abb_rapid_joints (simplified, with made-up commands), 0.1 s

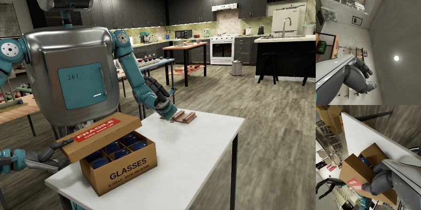R joints 26 46 -32 84 129 -68 77, 447 -169 171, -3 92 40, 12 40 -91, 0, tips 16 37 124, 23 51 124, 4 52 125. L joints 25 10 -15 80 154 -52 7, 528 101 338, -16 -55 82, -96 29 0, 22, tips 15 -28 125, 22 -65 126, 5 -65 126. Torso joints 285. Base. Camera 1121 -294 498, -77 55 -33, 60 79 -8
T_ROB_R: MoveAbsJ [25.8,46.4,-32.4,84.0,129.2,-68.2,76.7], v10, fine, tool0;
T_ROB_R: g_MoveTo 0.0;
T_ROB_R: Set_thumb [15.9,37.4,124.0];
T_ROB_R: Set_index [22.5,51.0,124.1];
T_ROB_R: Set_middle [4.2,51.8,125.1];
T_ROB_L: MoveAbsJ [24.7,9.5,-15.1,80.2,154.2,-52.1,6.6], v10, fine, tool0;
T_ROB_L: g_MoveTo 21.8;
T_ROB_L: Set_thumb [15.0,-28.4,124.7];
T_ROB_L: Set_index [21.5,-65.1,125.7];
T_ROB_L: Set_middle [4.7,-65.2,125.5];
Set_torso [284.7];
Set_base [0.0,0.0,0.0];

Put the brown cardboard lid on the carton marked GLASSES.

T_ROB_R: MoveAbsJ [26.0,45.2,-32.9,80.8,128.4,-69.4,74.6], v150, fine, tool0;
T_ROB_R: Set_thumb [17.6,59.6,114.5];
T_ROB_R: Set_index [20.2,39.5,118.7];
T_ROB_R: Set_middle [4.9,43.7,120.7];
T_ROB_L: g_MoveTo 22.0;
T_ROB_L: Set_thumb [14.8,-28.5,124.7];
T_ROB_L: Set_index [22.1,-64.8,125.7];
T_ROB_L: Set_middle [4.7,-65.3,125.5];
Set_base [0.0,0.2,0.0];
